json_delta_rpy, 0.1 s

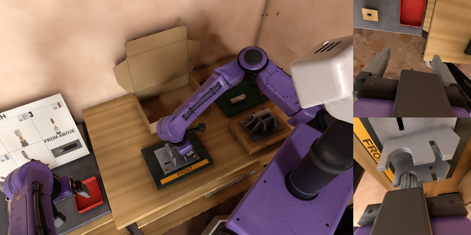R 403 -36 53, -11 -28 -95, 93 -37 0, 5. L 524 373 164, 10 -10 -99, -42 -90 5, 94. Base. Camera 104 313 860, 44 -43 -79, -74 -67 -4

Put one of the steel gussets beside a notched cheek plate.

{"right": {"position": {"x": 0.3, "y": -1.0, "z": 1.6}, "rotation": {"roll": 2.4, "pitch": -1.1, "yaw": 0.4}, "grip": 0.00}}
